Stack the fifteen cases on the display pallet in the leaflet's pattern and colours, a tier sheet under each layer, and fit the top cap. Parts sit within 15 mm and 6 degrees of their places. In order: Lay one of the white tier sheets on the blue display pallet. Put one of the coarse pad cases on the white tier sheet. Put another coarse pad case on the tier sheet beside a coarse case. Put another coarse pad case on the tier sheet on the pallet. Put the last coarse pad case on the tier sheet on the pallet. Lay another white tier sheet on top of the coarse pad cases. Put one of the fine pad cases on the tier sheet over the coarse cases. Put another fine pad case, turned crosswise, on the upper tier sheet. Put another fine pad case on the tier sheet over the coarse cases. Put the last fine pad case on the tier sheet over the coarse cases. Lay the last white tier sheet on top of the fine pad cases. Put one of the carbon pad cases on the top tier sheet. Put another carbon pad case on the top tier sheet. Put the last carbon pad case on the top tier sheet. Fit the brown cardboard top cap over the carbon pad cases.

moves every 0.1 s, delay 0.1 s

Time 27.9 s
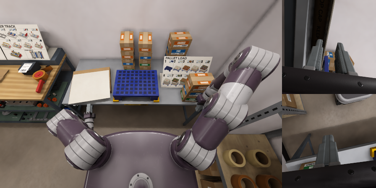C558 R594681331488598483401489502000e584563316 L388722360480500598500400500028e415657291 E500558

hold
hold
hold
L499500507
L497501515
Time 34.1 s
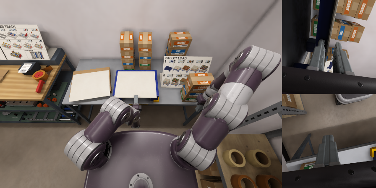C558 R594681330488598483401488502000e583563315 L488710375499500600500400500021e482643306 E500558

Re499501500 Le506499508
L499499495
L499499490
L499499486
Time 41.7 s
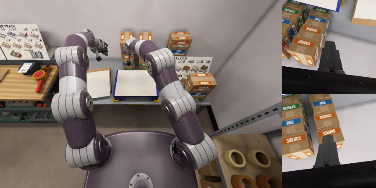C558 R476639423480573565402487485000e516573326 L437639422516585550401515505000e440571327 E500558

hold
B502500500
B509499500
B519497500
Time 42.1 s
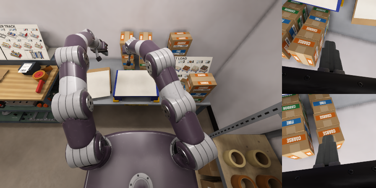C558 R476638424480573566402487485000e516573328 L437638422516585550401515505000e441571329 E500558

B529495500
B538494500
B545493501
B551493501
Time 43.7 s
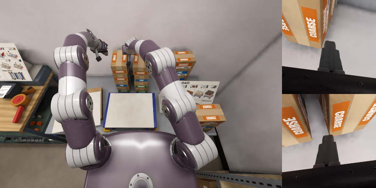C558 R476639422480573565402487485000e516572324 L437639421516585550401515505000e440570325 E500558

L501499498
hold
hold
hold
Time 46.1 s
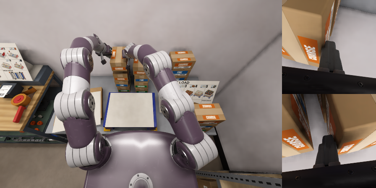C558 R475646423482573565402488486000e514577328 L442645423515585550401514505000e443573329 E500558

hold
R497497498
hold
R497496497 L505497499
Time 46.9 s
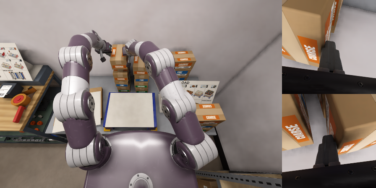C558 R478639422480573565402486485000e517571325 L445638422519585549402517507000e444569326 E500558

R522462487501497504500 L529464488500504493500
R528468482500496505500 L536469482500506491500
R532479476500495505500 L539480476500507489500
R534488472500496505500 L541490471500507489500
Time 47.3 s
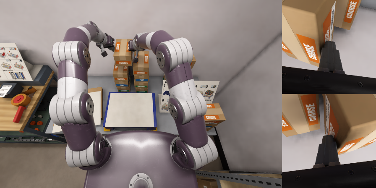C558 R489626415472572564404480480000e527556318 L457626415532582548405528514000e446561320 E500558

R534495467500497505500 L540496466500507490500
R532497462500497505500 L538498462500506491500
R530499458500496504500 L536499458500506491500
R529500455500496504500 L534499455499506491500
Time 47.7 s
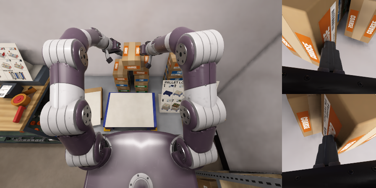C558 R504625400464569562407473476000e537546307 L472625400546576546411540522000e449553310 E500558

R526500453500497504500 L533500453499506492500
R525500453500497503500 L531500453499506493500
R522505455500497503500 L529504454499505493500
R519512458500497503500 L526511457499505494500
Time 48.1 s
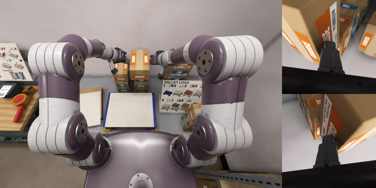C558 R516626381458567561409469472000e544542294 L484626382556571543417549528000e452549298 E500558

R515523467 L521523466499504495500
R510535476500498502500 L516535475499503496500
R505545484e504521516 L511545483499503497500e502509504
R502550489 L508550488
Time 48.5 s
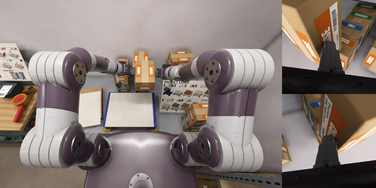C558 R521640370455566560411467470000e547547294 L490640371561568541421552531000e453553298 E500558

R501552491 L508552490499502498500
R501552490500499501500 L508552490
R501552489 L507551489500501498500
R501551489 L507551489500501498500
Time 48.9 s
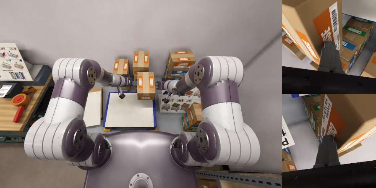C558 R523660367454566560411466470000e548558301 L492660368562568539422554531000e454563304 E500558

R501549490 L507549490
R501545492500499501500 L507545491500501499500
R500540493 L506540493
R499536494 L505535495
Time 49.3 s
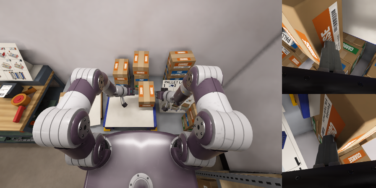C558 R524683364454566559411465469000e550578311 L493683364563567539423555531000e455582311 E500558

R498529496 L504528496501501499500
R498521497 L504521497
R497511498 L504511498
L503504499
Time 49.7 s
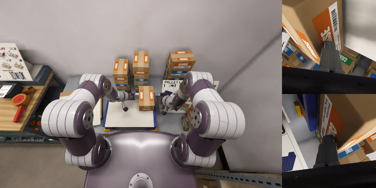C558 R525692363454566559411465470000e551587314 L494692363563567539423555532000e455590313 E500558

hold
R497499499
L504498500
R497500500 L504499501
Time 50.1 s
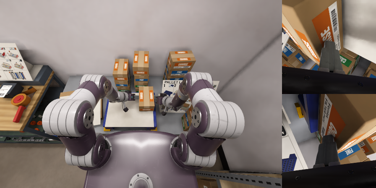C558 R525693363454566559411465470000e551587314 L494693364563567539423555532000e455591314 E500558

R496501501501500501500 L503500503500502499500
R496503501 L503502503
R496504500 L503504501
R498502500 L502503500501501499500
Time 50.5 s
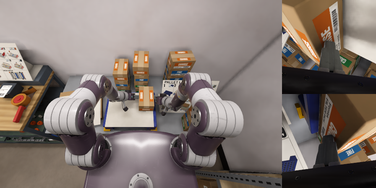C558 R525694363454566560411465470000e550589315 L494694364564567538423555533000e455592315 E500558

R500500499 L500500499
R502499499 L498498499
R504498499500500500500e503501493 L496498499e498500502
R504491500 L496491500e496495498
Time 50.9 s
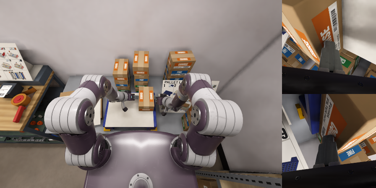C558 R526694363454565560411465470000e551589314 L492694364564567538424555533000e454592315 E500558

R502482499 L497481500
R501469501 L498468502
R500458504 L498458504
R499450512499501499500 L497452512500499502500
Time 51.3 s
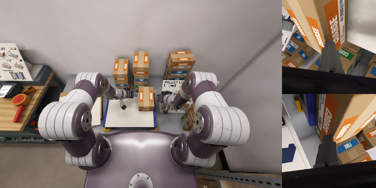C558 R526682364454565560411465470000e551579309 L491682366564566538424555534000e453582311 E500558

R497450521497503498500 L495451521500498504500
R496451528496503497500 L494452528500498505500
R496452532496503496500 L494453532500498505500
R496453532497504496500 L494453533500497505500
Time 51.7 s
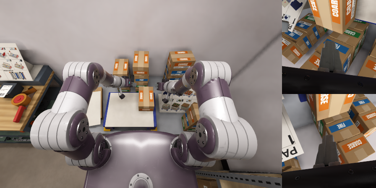C558 R525661375460571559408468476000e548562305 L489661377559571540419550531000e453568310 E500558

R495453532497504496500 L493453533500497505500
R495457533497504496500 L493458534501497506500
R495463536496504496500 L492464537501497506500
R494471539496504496500 L492473539501496506500
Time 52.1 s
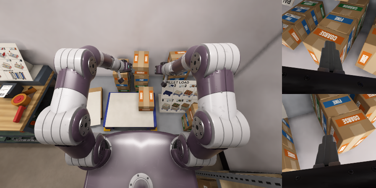C558 R523644390468576556405473483000e544551309 L486643392551575542414543527000e454559312 E500558

R494481541496504496500 L492483540500496507500
R494488542496504495500 L492490541501496507500
R494492543496504495500 L491495542501496507500
R494494543497504495500 L492498542501496507500
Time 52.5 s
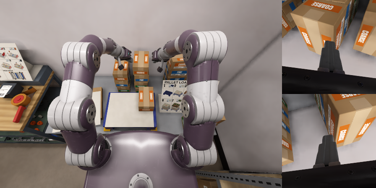C558 R520639408477583552403480490000e540554320 L482639410540580544408533522000e455563321 E500558

R496496534498504495500 L494499534501497506500
R498497522498503496500 L496499522501498504500
R499497510 L498499510
R500497502501501500500 L499499501501499501500
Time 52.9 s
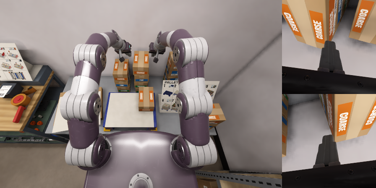C558 R519639418484586549401485495000e538563326 L480639420533583545406527519000e456569327 E500558

hold
hold
hold
hold
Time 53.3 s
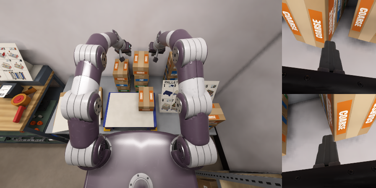C558 R519638419485585550401485495000e538563327 L479639421533582546405527519000e456569328 E500558

R499499499
R498499499 L500499499
hold
R500499499
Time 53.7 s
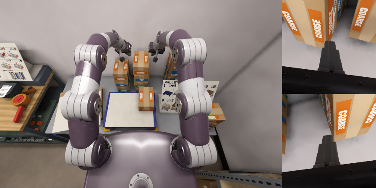C558 R519639419485585550401485495000e537563327 L479639421533582546406527519000e456569328 E500558

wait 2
R501508498 L499507499
R501517498 L499517500
R501526498 L499525501
R501529498 L500528500
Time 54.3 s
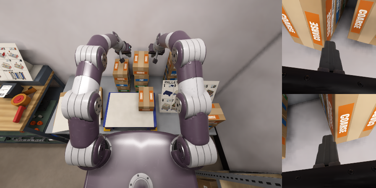C558 R519644419484585550401485495000e537566329 L479644421533582546406527519000e456573330 E500558

R501525498500500500500 L500525499
R499519498 L501519498
R495509498 L505510498
R491502499 L509502498
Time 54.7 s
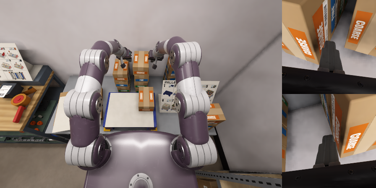C558 R519654419484585550401485495000e536569330 L479654421533582546406527519000e457577331 E500558

R489499499 L511499498
R489498499 L510498498
R494495499 L506494498
R496489499 L505489498
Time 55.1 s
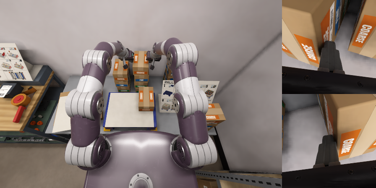C558 R515654419485585550401485496000e535570331 L483654421532583546405526519000e459577331 E500558

R496482499 L504482498
R496478499 L504477498
R497479499 L504479498
R497484499 L504484499
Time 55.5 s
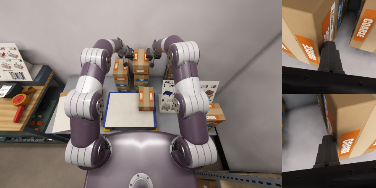C558 R515647419485585550401486496000e535566328 L483647421531583547405526518000e459573329 E500558

R497492499 L504491499
hold
hold
R493498491 L500498490500501498500
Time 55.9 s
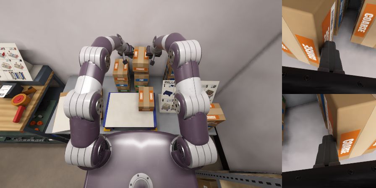C558 R515645419485585550401486496000e535566328 L483645421531583546405526518000e459572329 E500558

R488498482500500500500 L495498480500501497500
R482498470500500499500 L489498468500501496500
R477499460 L484500458500502496500
R474500453501499499500 L481501451500502496500
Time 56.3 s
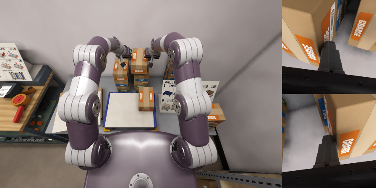C558 R511645409487586550401487496000e532558321 L478645412534581547406528519000e454564321 E500558

R472501451500499498500 L480501448499502496500
R472501450500500498500 L480501447498502495500
R472502450500500499500 L480502448498502495500
R471504449500500499500 L480505448499502495500
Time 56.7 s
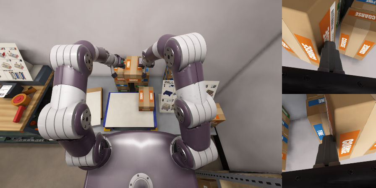C558 R501645389490586550401490496000e526550310 L468646391539579547408533520000e449557307 E500558

R472508450499500498500 L482508448499503495500
R476519456 L485518453499503495500
R479531464500499500500e483513492 L488530461498502496500e494505495
R484538474500500500500 L493537472498502497500
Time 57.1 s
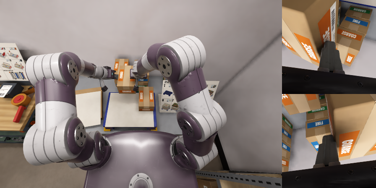C558 R492651370492586550400494496000e520551303 L459652372544577547410538522000e444557300 E500558

R488539483500500500500 L498540481499502497500
R492538489 L501538487
R494536492 L503536489499501498500
R496535495 L505535492
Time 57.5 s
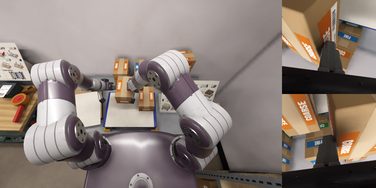C558 R489666363493586550400495495000e517559303 L456667365545577546411539522000e441565302 E500558

R497535498 L506536495
R497535500 L506536496
R497534501 L506534497
R497527500 L506527497
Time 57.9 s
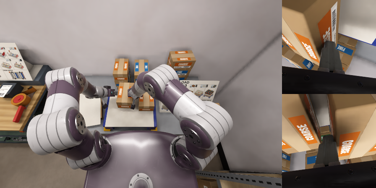C558 R488684362493587550400494495000e514577305 L455685364545577545411539522000e438580308 E500558

R497519500 L506520496
R496509500 L505510496
hold
hold
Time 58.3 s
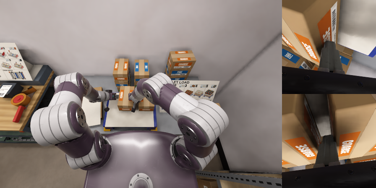C558 R488691362493586550400494495000e514582305 L455692364545577546411539522000e438585310 E500558

hold
R497500503502499500500 L507500498501500498500
R498501505503498500500 L507502498502499498500
R497502504 L506503498502499498500
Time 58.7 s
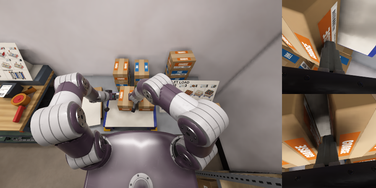C558 R488692363492586551400495494000e515583305 L456693364544576547410539521000e438586309 E500558

R497503502 L506503498
R498502501501500501500 L504502498
R500500501 L502500498
R502498501 L499498498
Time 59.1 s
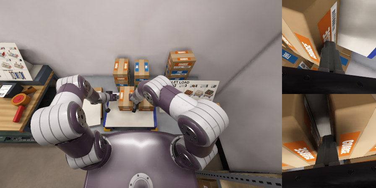C558 R489693363491585552400495492000e515585305 L455694364544575549410539521000e438588309 E500558

R504497501 L498498498
R504490500e501492500 L498499499
R502483499 L500502499
R501477499 L501504499
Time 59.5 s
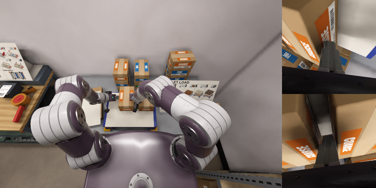C558 R489691364491585552400494493000e516583305 L454695364545575548411540521000e437589310 E500558

R502476499 L502504499
R506481499 L506501499
R510488499 L510499499
R513491500 L513499499
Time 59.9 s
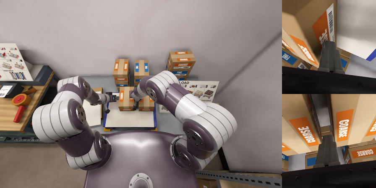C558 R491683364491585552400494493000e519576303 L456697364546575548411540521000e438590310 E500558

R514491500 L514499498
R513492499 L513499498
R511493499 L511499499
R507495499 L505498499
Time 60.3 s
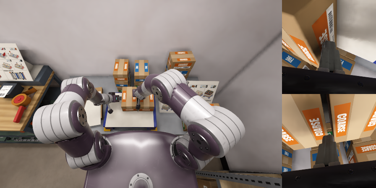C558 R496680364491585552400494493000e522573302 L461697364545575548411540521000e441590310 E500558

L499496499
R501499499 L497488499
R502499499 L498479499
R505499498 L501469499
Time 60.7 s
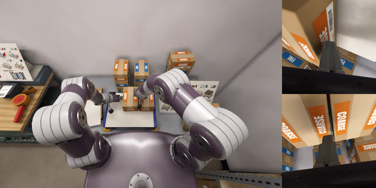C558 R497679364491585552400494493000e523572301 L461694364545575548411540521000e441586308 E500558

R509498497500501499500 L505464498499501499500
R521496494500503495500 L512468495496502497500
R534493492500505492500 L520477491493503495500
R546491489499507489500 L528484488491504493500
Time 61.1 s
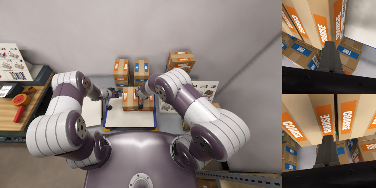C558 R504678362497585552400499496000e525570301 L464680363548575545412543521000e443575306 E500558

R554489486498508487500 L534488485489504491500
R557488484496508485500 L538489483486504492500
R558488483495508484500 L540489483484503493500
R558488483494509484500 L542489483482502494500
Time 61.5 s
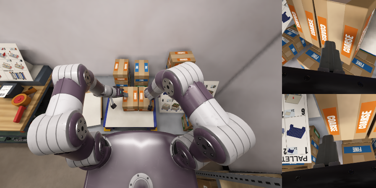C558 R526673357518586548402518506000e530562301 L479675356558576528419556516000e449570309 E500558

R557488483492508484500 L544489482482501495500
R555488483489507485500 L545488482482500498500
R554487483487506486500 L545488482482500500500
R552487484485504487500 L545489482483501502500
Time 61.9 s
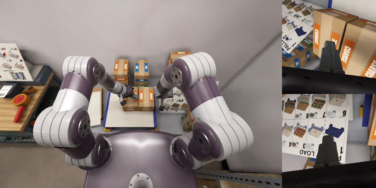C558 R547669351539585536408537512000e534557303 L495671350562578510422562503000e456566311 E500558

R549488485484503490500 L545489483485501504500
R547489486482502493500 L545488484488501505500
R546490486481501496500 L544488484490501506500
R544492486481500500500 L544490485493501507500
